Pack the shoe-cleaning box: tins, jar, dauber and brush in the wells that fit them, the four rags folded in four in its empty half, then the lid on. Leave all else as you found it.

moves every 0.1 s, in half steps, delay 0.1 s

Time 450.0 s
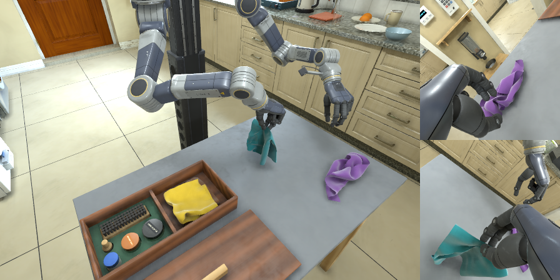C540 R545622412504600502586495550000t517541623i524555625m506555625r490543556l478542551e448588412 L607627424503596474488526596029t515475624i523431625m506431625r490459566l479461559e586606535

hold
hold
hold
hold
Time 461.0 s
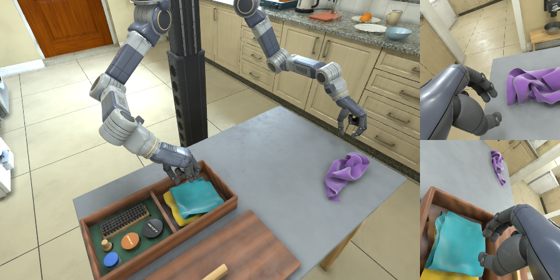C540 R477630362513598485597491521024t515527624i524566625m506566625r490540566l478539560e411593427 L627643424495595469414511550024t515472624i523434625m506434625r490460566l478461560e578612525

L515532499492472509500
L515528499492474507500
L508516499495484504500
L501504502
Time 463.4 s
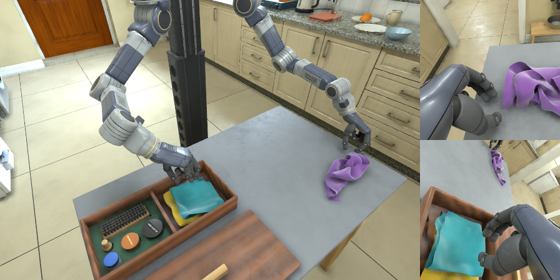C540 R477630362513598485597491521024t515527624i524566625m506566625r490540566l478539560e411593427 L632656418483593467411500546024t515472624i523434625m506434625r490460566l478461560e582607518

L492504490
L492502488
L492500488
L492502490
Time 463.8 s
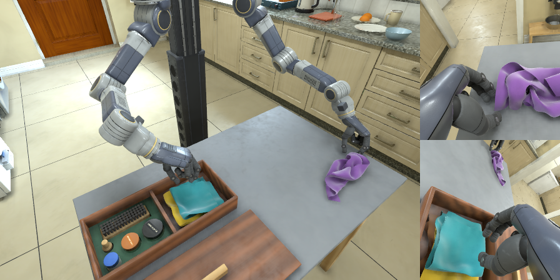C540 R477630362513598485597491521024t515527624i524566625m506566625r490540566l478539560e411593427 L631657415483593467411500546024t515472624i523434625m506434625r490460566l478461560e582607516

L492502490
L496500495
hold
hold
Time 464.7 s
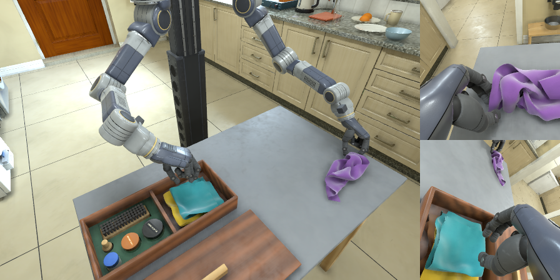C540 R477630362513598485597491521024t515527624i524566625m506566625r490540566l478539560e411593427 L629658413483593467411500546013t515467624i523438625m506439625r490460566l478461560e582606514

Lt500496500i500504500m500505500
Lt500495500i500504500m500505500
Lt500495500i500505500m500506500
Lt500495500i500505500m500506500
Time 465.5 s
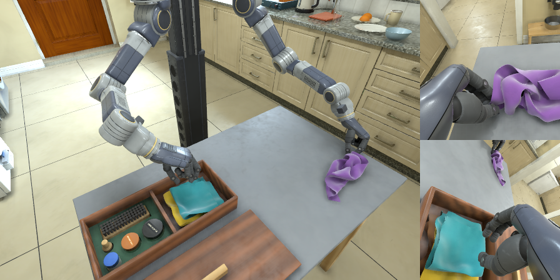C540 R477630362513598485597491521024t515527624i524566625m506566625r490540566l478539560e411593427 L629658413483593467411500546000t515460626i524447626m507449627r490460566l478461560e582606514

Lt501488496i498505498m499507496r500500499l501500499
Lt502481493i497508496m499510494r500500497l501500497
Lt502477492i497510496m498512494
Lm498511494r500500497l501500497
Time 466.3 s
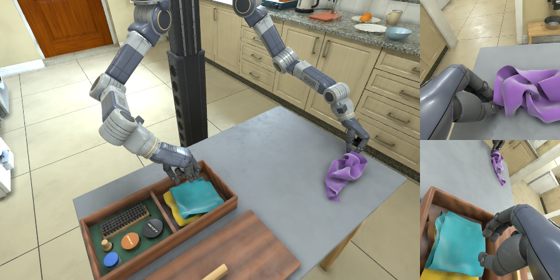C540 R477630362513598485597491521024t515527624i524566625m506566625r490540566l478539560e411593427 L629658413483593467411500546000t515456625i524448626m505453625r490460560l479460554e582606514

Ll500499498
L499496503r500499498l500499498
L499484503501502497500
L496474501504506494500r500499498l500499499
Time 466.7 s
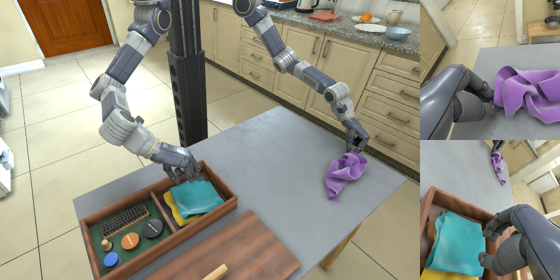C540 R477630362513598485597491521024t515527624i524566625m506566625r490540566l478539560e411593427 L629657413483593467412501547000t515456625i524448626m505453625r490459558l479460552e582606514

L496470501504506492500r499499499l500499499
L496468501504506492500
L494470502506506492500r500499499
L496470501506506492500r500498499
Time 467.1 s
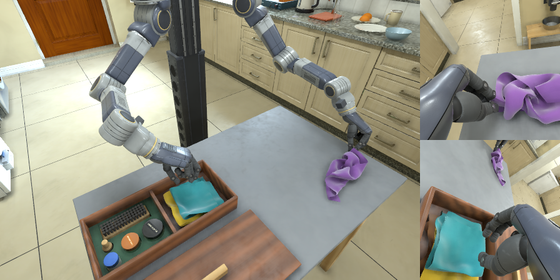C540 R477630362513598485597491521024t515527624i524566625m506566625r490540566l478539560e411593427 L629651413487595471414504550000t515456625i524447626m505453625r490459557l478459551e583606515

L496470501504504492500
L496472501504504492500
L498482501
hold
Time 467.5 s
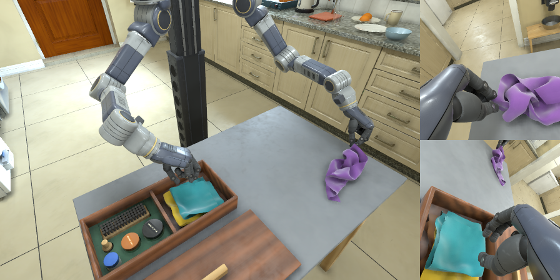C540 R477630362513598485597491521024t515527624i524566625m506566625r490540566l478539560e411593427 L628645412492596475416507554000t515456625i524447626m505453625r490457556l478458551e584605515

L499500503
hold
hold
hold
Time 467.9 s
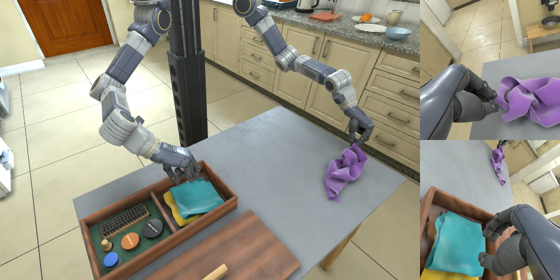C540 R477630362513598485597491521024t515527624i524566625m506566625r490540566l478539560e411593427 L628645412492596475416507554000t515456625i524447626m505453625r490457556l478458551e584605515

hold
hold
hold
hold
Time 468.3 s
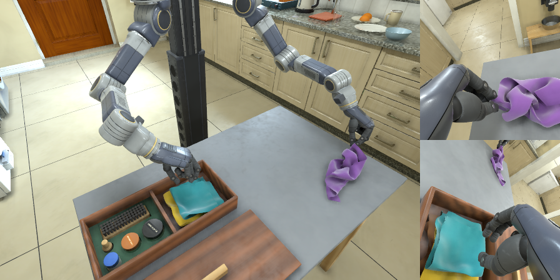C540 R477630362513598485597491521024t515527624i524566625m506566625r490540566l478539560e411593427 L628645412492596475416507554000t515456625i524447626m505453625r490457556l478458551e584605515

hold
hold
hold
hold
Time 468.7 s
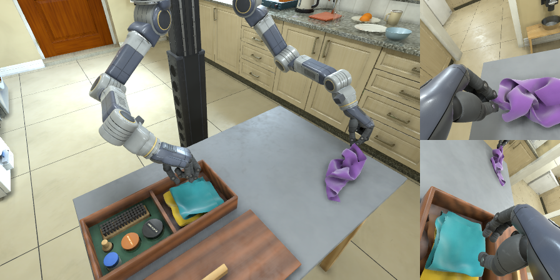C540 R477630362513598485597491521024t515527624i524566625m506566625r490540566l478539560e411593427 L628645412492596475416507554000t515456625i524447626m505453625r490457556l478458551e584605515

hold
hold
hold
hold
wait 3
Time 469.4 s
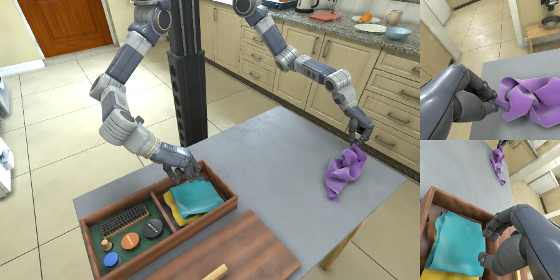C540 R477630362513598485597491521024t515527624i524566625m506566625r490540566l478539560e411593427 L628645412492596475416507554000t515456625i524447626m505453625r490457556l478458551e584605515

hold
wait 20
L494476500499504496500t502483493i497511496e509492501
L488456496499508492500i498510496m500508496
L485448494501508489500t501484494
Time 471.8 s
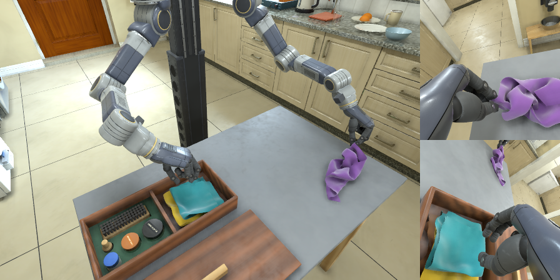C540 R477630362513598485597491521024t515527624i524566625m506566625r490540566l478539560e411593427 L628643412492596474417508555000t515456625i524447626m505453625r490457556l478458551e585604515

L485448494501508491500t501485494m500507496
L487448494501508491500
L487450494501508489500i497509496
L485452494501508489500t501486495
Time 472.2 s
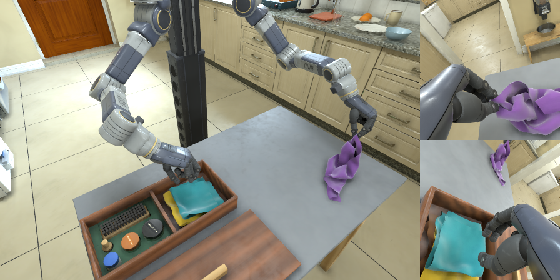C540 R477630362513598485597491521024t515527624i524566625m506566625r490540566l478539560e411593428 L625630410499597476422514560000t516456625i525447626m505453625r490457556l478458551e587602514

L485450494499508492500i497509497
L484448495499508492500e517482494
L482448496501510491500
L478448499499510490500
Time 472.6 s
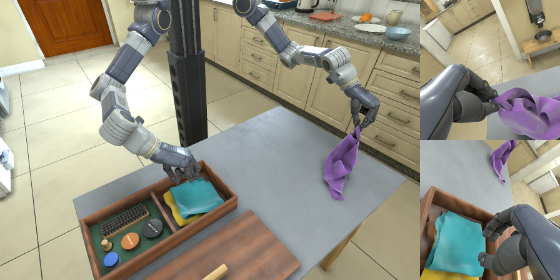C540 R477630362513598485597491521024t515527624i524566625m506566625r490540566l478539560e411593427 L621619409505597476427520565000t516456625i525447626m505453625r490457556l478458551e590599513

L473448501497510491500
L471446501499512490500
L469446502498512488500m500506497
L466446501496512489500
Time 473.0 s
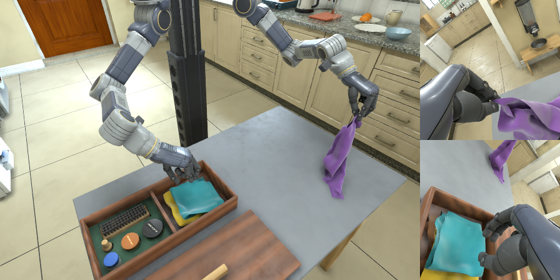C540 R477630362513598485597491521024t515527624i524566625m506566625r490540566l478539560e411593427 L616609408510596474434526570000t516456625i525448626m505453625r490457556l478458551e591597513

L469446502497512491500
L469446502499510490500e515480493
L467446503497510491500e515478493
L465448503497512491500
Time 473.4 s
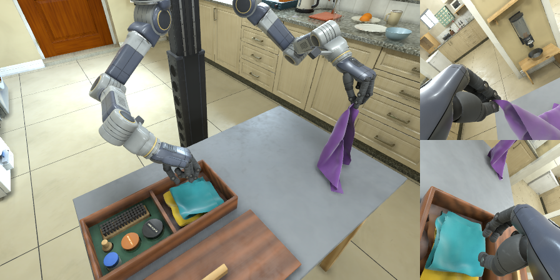C540 R477630362513598485597491521024t515527624i524566625m506566625r490540566l478539560e411593427 L610597408516594471442532575000t516456625i525448626m505453625r490457556l478458551e593595512

L467452507497512491500
L466456512495510491500
L467460513494510494500
L466464518495510497500
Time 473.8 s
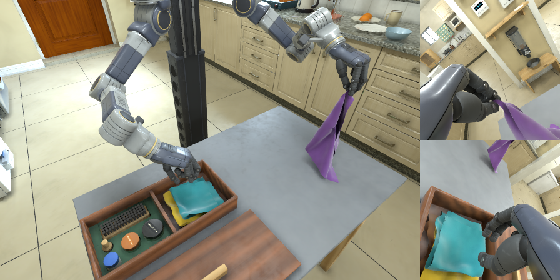C540 R477630362513598485597491521024t515527624i524566625m506566625r490540566l478539560e411593427 L602586409520592467451539578000t516456625i525448626m505453625r490457556l478458551e595592511

L465468520493508498500
L463468521493508498500
L462468519493510498500e506494504
L462468519492510496500
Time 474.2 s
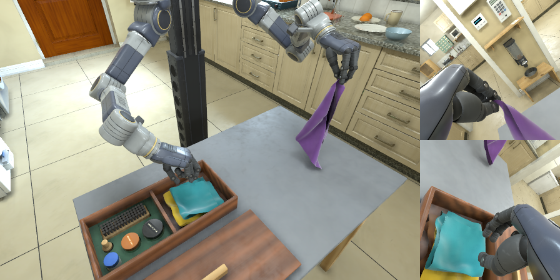C540 R477630362513598485597491521024t515527624i524566625m506566625r490540566l478539560e411593427 L594579412520590461458544579000t516456625i525448626m505453625r490457556l478458551e595592512

L465470520494508496500
L465468520495508497500
L463468521493510498500
L463468521492510496500
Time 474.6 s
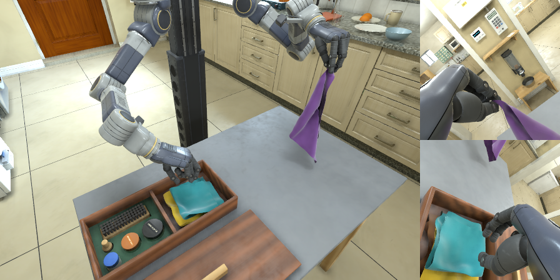C540 R477630362513598485597491521024t515527624i524566625m506566625r490540566l478539560e411593427 L586572416519587455465549580000t516456625i525448626m505453625r490457556l478458551e596591512

L468470519494508496500
L480482511
L493494504498502501500
hold
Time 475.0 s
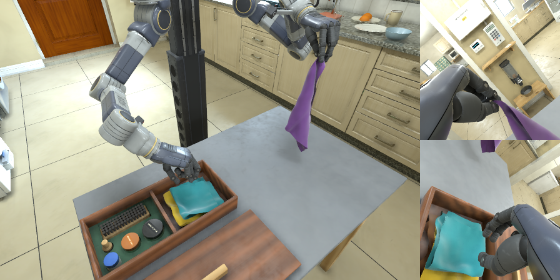C540 R477630362513598485597491521024t515527624i524566625m506566625r490540566l478539560e411593427 L579566419519585451470553580000t516456625i525448626m505453625r490457556l478458551e596590512

hold
hold
hold
hold
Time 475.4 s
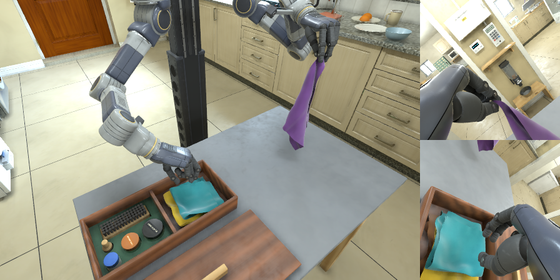C540 R477630362513598485597491521024t515527624i524566625m506566625r490540566l478539560e411593427 L579566419518585450470553579000t516456625i525448626m505453625r490457556l478458551e596590512

hold
hold
hold
hold
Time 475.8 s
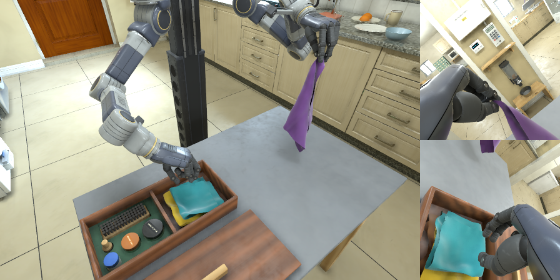C540 R477630362513598485597491521024t515527624i524566625m506566625r490540566l478539560e411593427 L579566419518585450470553579000t516456625i525448626m505453625r490457556l478458551e596590512

hold
hold
hold
hold
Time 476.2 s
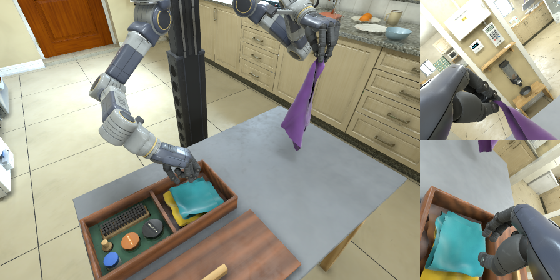C540 R477630362513598485597491521024t515527624i524566625m506566625r490540566l478539560e411593427 L579566419518585450470553579000t516456625i525448626m505453625r490457556l478458551e596590512

hold
hold
hold
hold
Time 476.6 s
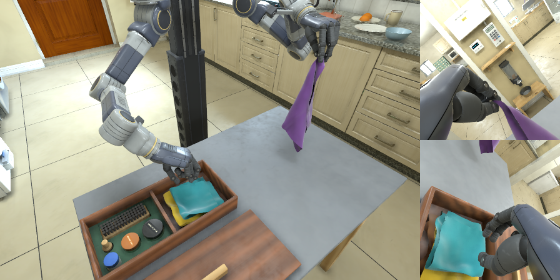C540 R477630362513598485597491521024t515527624i524566625m506566625r490540566l478539560e411593427 L579566419518585450470553579000t516456625i525448626m505453625r490457556l478458551e596590512

hold
hold
hold
hold
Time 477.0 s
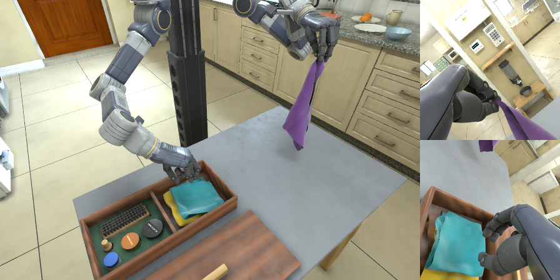C540 R477630362513598485597491521024t515527624i524566625m506566625r490540566l478539560e411593427 L579566419518585450470553579000t516456625i525448626m505453625r490457556l478458551e596590512

hold
hold
hold
hold
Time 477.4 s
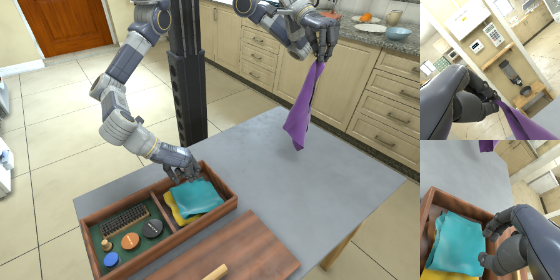C540 R477630362513598485597491521024t515527624i524566625m506566625r490540566l478539560e411593427 L579566419518585450470553579000t516456625i525448626m505453625r490457556l478458551e596590512

hold
hold
hold
hold
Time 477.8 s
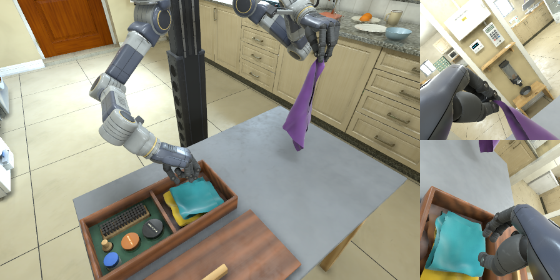C540 R477630362513598485597491521024t515527624i524566625m506566625r490540566l478539560e411593427 L579566419518585450470553579000t516456625i525448626m505453625r490457556l478458551e596590512

hold
hold
R521494512509510501500t500498500i500502500m500502500 L501498504500510500500
R544492523520518502500 L502498506500518500500
R553492526522520501500 L504498507498522501500e508502529
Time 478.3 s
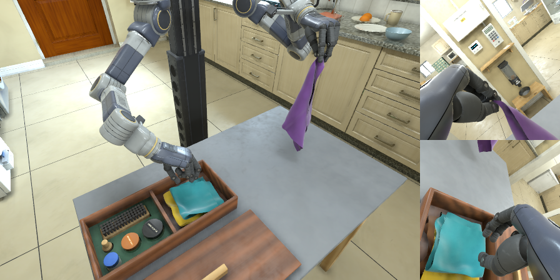C540 R480630363511599489598490516026t515526624i524567625m506567625r490540566l478539560e412593427 L579566419516585450475553581000t516456625i525448626m505453626r490457556l478458551e597591514

R551492525522520501500 L504500507500524500500
R551490525522520503500e516494486 L504500505500522500500
R549490526522520501500e516494486 L503498503500522500500
R549492526523520501500e519498487 L504498505500522500500
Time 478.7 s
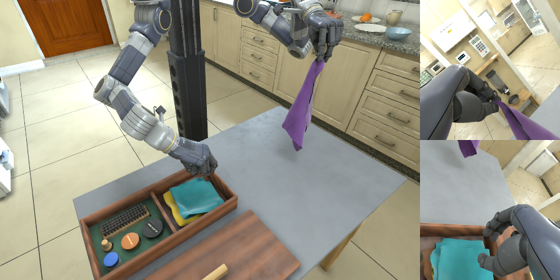C540 R492628369509599505600491499028t515525624i524568625m506568625r490540566l478539560e416593424 L580566419507585448489553584000t515456625i525448626m506453626r490457556l478458551e598591520

R548494524523522501500e521500487 L502498506498522501500
R548492522522522501500 L502498506498522501500
R546492523522520501500 L504500505500522500500
R541492522522518497500 L503498503500522500500
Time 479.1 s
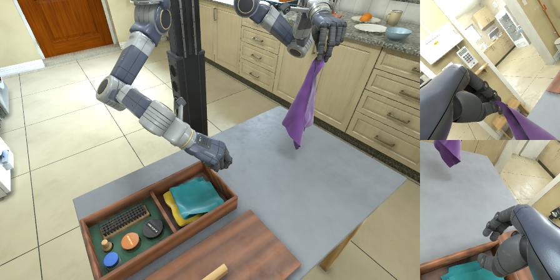C540 R501627374510598519598493483028t515525624i524568625m506568625r490540566l478539560e419593422 L580566420499585447502553585000t515456625i525448626m506452626r490457556l478458551e598591522

R536494519524518490500 L501498504498522501500
R533494516523518488500 L501498504500522500500
R530494515524518490500 L501498504500522500500
R530494515524518490500 L501498504500522500500i497508497
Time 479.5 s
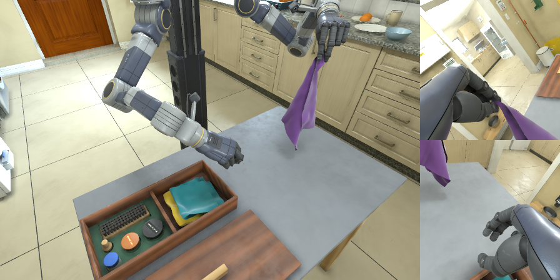C540 R511625379520591536594492466028t515525624i524568625m506568625r490540566l478539560e424596423 L580566420489585448518553583000t515456625i525448626m506452626r490457556l478458551e599590523

R530494515521518489500 L501500504500522500500
R530494515523518488500e510512505 L501500504500522500500
R531494517524516490500 L501498504500522500500
R531496517524518490500 L501498504500522500500
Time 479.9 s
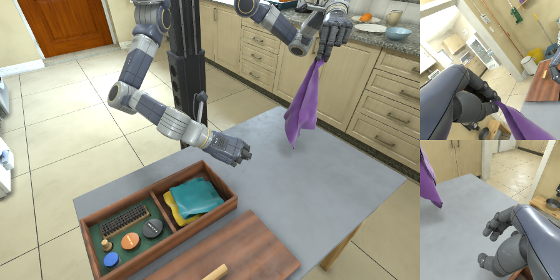C540 R518624382532582547588492454028t515525624i524568625m506568625r490540566l478539560e425599424 L580566421481585450530553579000t515456625i524448626m506452626r490457556l478458551e599589522

R531496517523518488500 L503498503500522500500
R530494515521518489500 L503500503500522500500
R531496517522518490500 L501500504500520500500
R532496519524518490500 L499498503500512500500
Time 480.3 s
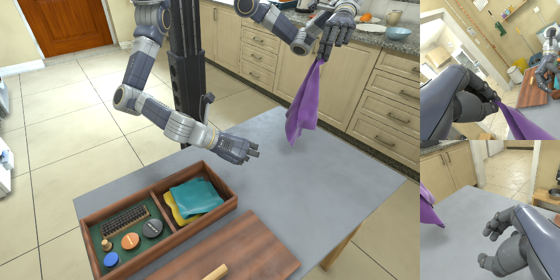C540 R526623386545570556581495441028t515525624i524568625m506568625r490540566l478539560e428603427 L581566421473585454543553573000t515456625i524448626m506452626r490457556l478458551e600587519

R531496517523518488500 L499498503
R529496518519516487500
R530496519516516484500e509522527
R530498521513518483500e508524531
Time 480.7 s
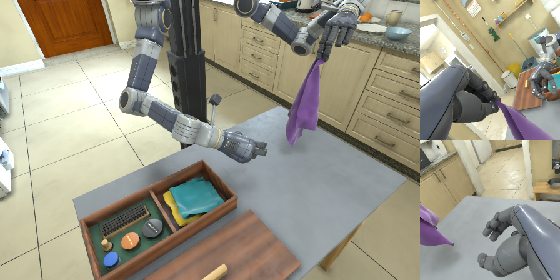C540 R534621390560553560571500429028t515525624i524568625m506568625r490540566l478539560e431609433 L581566421471585456547553571000t515456625i524448626m506452626r490457556l478458551e600587518

R530498521513518483500
R530498521513516483500
R530498521513516483500
R530498521513516483500
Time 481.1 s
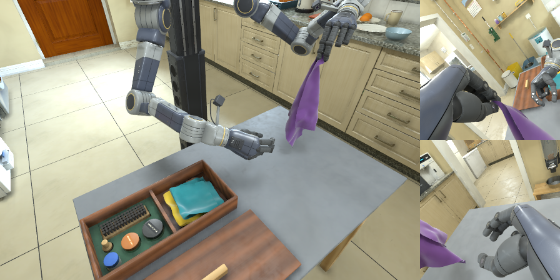C540 R542621394574538556561499421028t515525624i524568625m506568625r490540566l478539560e434615442 L581566421471585456547553571000t515456625i524448626m506452626r490457556l478458551e600587518

R528498520512516485500
R515500514508510491500
hold
R498498501
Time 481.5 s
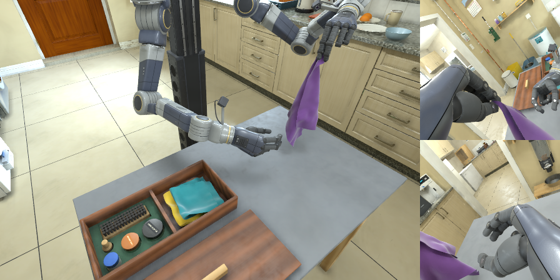C540 R547620397581527551553500415028t515525624i524568625m506568625r490540566l478539560e436618448 L581566421471585456547553571000t515456625i524448626m506452626r490457556l478458551e600587518

R498498501
hold
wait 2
L496500501
hold
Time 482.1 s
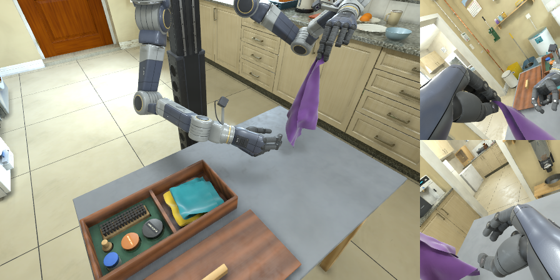C540 R547620397581527551553500415028t515525624i524568625m506568625r490540566l478539560e436618447 L581566421471585456547553571000t515456625i524448626m506452626r490457556l478458551e600587518

hold
hold
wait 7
R510494516499512498500t500503500i500497500m500497500
R518490530501522497500t501505499i500498500m500498499l501500499
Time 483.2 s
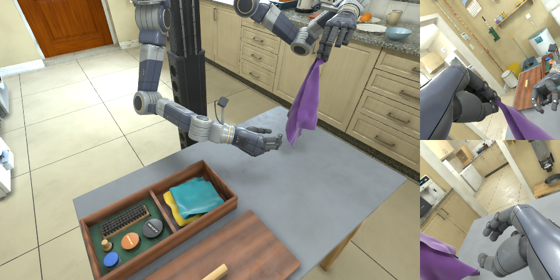C540 R548620397582528550552500415028t515526624i524568625m506568625r490540566l478539560e436618447 L581566421471585456547553571000t515456625i524448626m506452626r490457556l478458551e600587518

R521486537501526497500t500502500i500498500m500498500l501500500
R523486537501526496500t500504499i499499499m500498499
R522486535501524496500t501511498i499495499m500495499r500500497l500500498
R522488533501524496500t500501500i500499500m500499500r500499500l500500499
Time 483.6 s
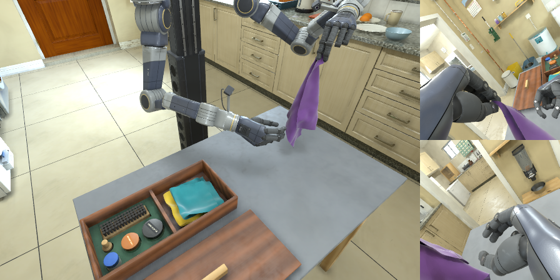C540 R553617404591525534535499406020t515531623i523565624m506565624r490540566l479539560e438622460 L581566421471585456547553571000t515456625i524448626m506452626r490457556l478458551e600587518

R522488533501526496500t500505499i500497500m500497500r500500499l500500499
R520488533501526497500t499493502i501502501m500503501r500500502l500500501
R518490528501522497500 L497498503
R516494522501518497500l500500501
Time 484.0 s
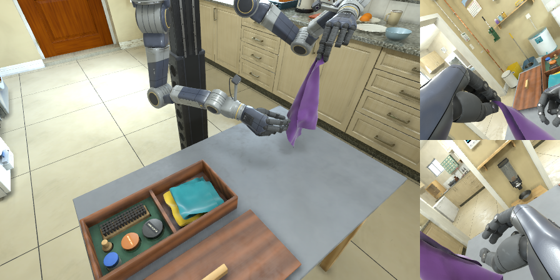C540 R558615411596522516516500401017t515532624i524564625m506564625r490540565l479539559e443624473 L581566421471585456547553571000t515456625i524448626m506452626r490457556l478458551e600587518

R517496518501516497500t500498500i500501500
R522496514
R524498509499504498500
R525502504
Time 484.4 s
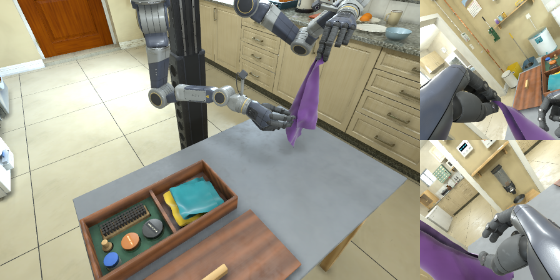C540 R564614414598521507507500400022t515528624i524565625m506566625r490540566l479539559e445624471 L581566421471585456547553571000t515456625i524448626m506452626r490457556l478458551e600587518

R526504502
R522504501
R518504502
R516504503
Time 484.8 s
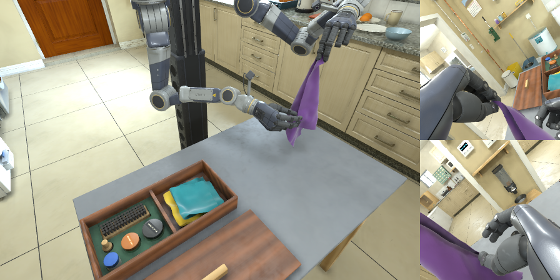C540 R570615414598520507507500400022t515528624i524565625m506566625r490540566l479539559e448624466 L581566421471585456547553571000t515456625i524448626m506452626r490457556l478458551e600587518

R513502502
hold
hold
hold
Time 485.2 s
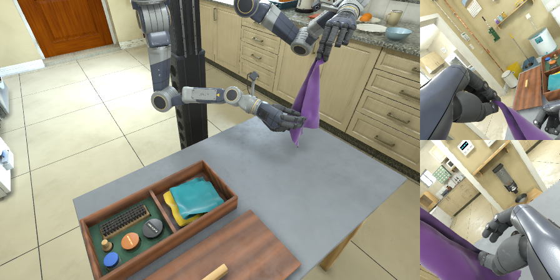C540 R572616415598521507507500400022t515528624i524565625m506566625r490540566l479539559e449624464 L581566421471585456547553571000t515456625i524448626m506452626r490457556l478458551e600587518

hold
hold
hold
R496500501
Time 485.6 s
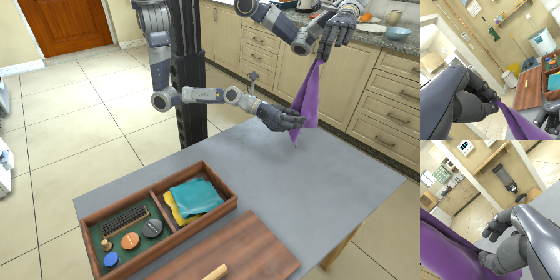C540 R572616415598521507507500400022t515528624i524565625m506566625r490540566l479539559e449624465 L581566421471585456547553571000t515456625i524448626m506452626r490457556l478458551e600587518

hold
hold
hold
hold
